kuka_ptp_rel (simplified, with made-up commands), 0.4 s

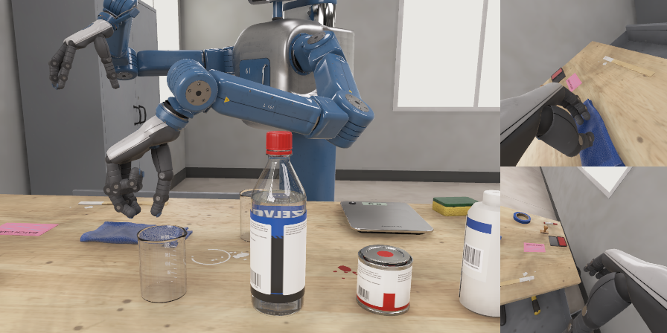R joints 86 30 -67 103 56 -97 64, 776 -63 1226, 0 0 -100, 100 0 0, 136, tips 21 -15 175, 30 148 177, 6 149 178, -18 150 173, -40 147 146. L joints 50 45 -32 71 77 -77 -42, 847 444 962, -1 4 -100, -65 76 3, 28, tips 22 -42 176, 34 -92 178, 9 -92 177, -14 -57 93, -31 -55 84. Torso joints 435. Camera 1197 1218 1199, -62 -76 -18, -77 63 0

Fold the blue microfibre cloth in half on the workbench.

R: PTP_REL {A1 -0.06, A2 0.00, A3 -0.01, A4 -0.19, A5 0.00, A6 0.16, A7 -0.15}
L: PTP_REL {A1 -10.07, A2 5.92, A3 6.38, A4 6.15, A5 6.90, A6 4.49, A7 -3.68}
L: GRIP(32.5)
